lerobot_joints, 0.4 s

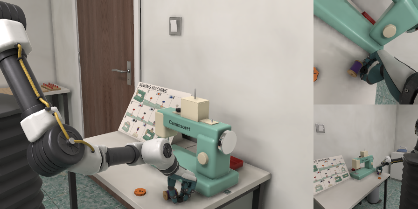R joints -9 34 83 17 -41 29, 384 -492 15, 0 0 -100, 92 -39 0, 20, tips 15 26 124, 24 62 125, 6 62 126, -10 40 60, -21 39 54. Torso joints 400. Base. Camera -429 -879 559, 84 49 -24, 51 -86 1
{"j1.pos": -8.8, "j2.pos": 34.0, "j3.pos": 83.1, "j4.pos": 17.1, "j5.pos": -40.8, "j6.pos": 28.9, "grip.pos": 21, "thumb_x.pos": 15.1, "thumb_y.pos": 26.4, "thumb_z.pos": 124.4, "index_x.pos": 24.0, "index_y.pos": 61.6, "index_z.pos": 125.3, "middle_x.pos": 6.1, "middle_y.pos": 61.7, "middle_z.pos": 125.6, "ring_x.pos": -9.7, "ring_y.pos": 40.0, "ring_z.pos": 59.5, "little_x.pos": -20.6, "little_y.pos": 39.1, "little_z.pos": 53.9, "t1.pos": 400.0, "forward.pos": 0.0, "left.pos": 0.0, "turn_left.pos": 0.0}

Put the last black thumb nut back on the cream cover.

{"j1.pos": -9.9, "j2.pos": 37.7, "j3.pos": 86.9, "j4.pos": 19.4, "j5.pos": -43.4, "j6.pos": 30.7, "grip.pos": 5, "thumb_x.pos": 16.1, "thumb_y.pos": 39.4, "thumb_z.pos": 121.4, "index_x.pos": 23.1, "index_y.pos": 54.9, "index_z.pos": 123.5, "middle_x.pos": 5.9, "middle_y.pos": 55.1, "middle_z.pos": 123.3, "ring_x.pos": -9.7, "ring_y.pos": 41.5, "ring_z.pos": 56.6, "little_x.pos": -20.6, "little_y.pos": 40.1, "little_z.pos": 51.9, "t1.pos": 400.1, "forward.pos": 0.2, "left.pos": 0.1, "turn_left.pos": 0.0}
